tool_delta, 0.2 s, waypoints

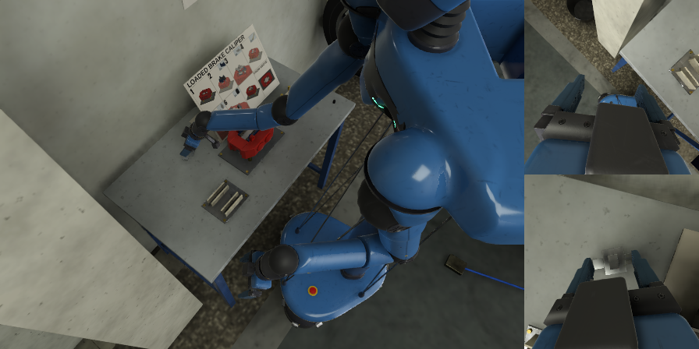R -334 1232 811, -49 87 10, 20 0 98, 70. L -71 1071 237, -48 88 1, 2 0 100, 94. Base. Camera 1274, -2 88 48, 100 2 0

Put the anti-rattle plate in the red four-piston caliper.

R492502513501500499466 L500500500 B500500500
